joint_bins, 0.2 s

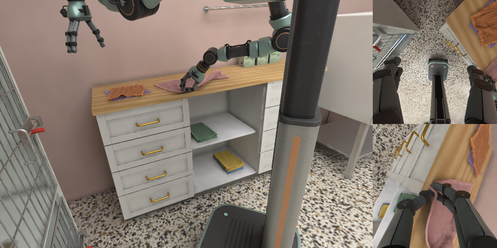R joints -26 11 108 4 -40 15, 430 -295 910, 67 -3 -74, 73 -12 67, 0, tips 0 -7 146, 12 4 147, -12 5 147. L joints 57 -16 58 -10 -116 100, 639 92 1182, 0 0 -100, 0 -100 0, 126, tips 0 75 145, 12 -74 147, -12 -74 147. Torso joints 901. Camera -54 730 1249, 39 -81 -44, -91 -40 -7

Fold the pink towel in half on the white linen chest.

134 132 134 133 111 130 0 128 128 128 128 128 128 128 128 128 128 128 128 128 128 128 255 128 128 128 128 128 128 128 128 128 128
